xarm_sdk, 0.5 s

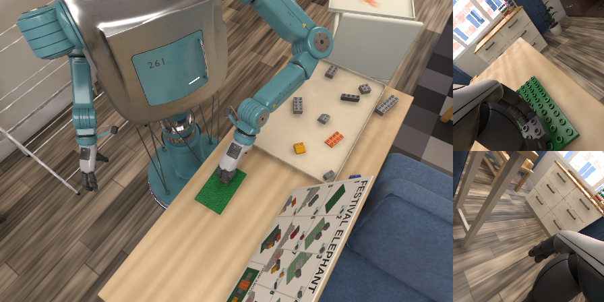R 89 -346 695, 0 0 -100, 77 -64 0, 96, tips 15 -12 123, 21 106 124, 4 106 125. L 371 32 805, -1 -2 -100, -48 87 -1, 26, tips 14 -26 125, 24 -66 125, 6 -67 125. Base. Camera 754 -171 1658, -46 24 -86, 50 87 -3
right.set_servo_cartesian([89.3, -346.4, 694.6, -180.0, 0.0, 50.0])
right.set_gripper_position(850)
right.move_thumb(15.0, -12.0, 123.1)
right.move_index(21.2, 105.7, 124.2)
right.move_middle(4.1, 106.2, 125.3)
left.set_servo_cartesian([370.6, 31.8, 805.2, -179.3, -1.2, -151.1])
left.set_gripper_position(227)
left.move_thumb(14.4, -25.9, 124.5)
left.move_index(23.6, -66.2, 125.4)
left.move_middle(6.2, -66.9, 124.6)
base.move(0.0, 0.0, 0.0)

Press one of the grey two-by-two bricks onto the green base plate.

right.set_servo_cartesian([89.8, -346.3, 694.9, -179.9, 0.0, 50.0])
right.move_thumb(15.0, -11.9, 123.1)
right.move_index(21.2, 105.6, 124.3)
right.move_middle(4.0, 106.1, 125.3)
left.set_servo_cartesian([370.0, 30.9, 807.3, -179.3, -1.2, -151.1])
left.set_gripper_position(271)
left.move_thumb(14.3, -23.1, 124.6)
left.move_index(23.6, -69.0, 125.9)
left.move_middle(6.3, -68.6, 124.7)
base.move(0.0, -0.1, 0.0)
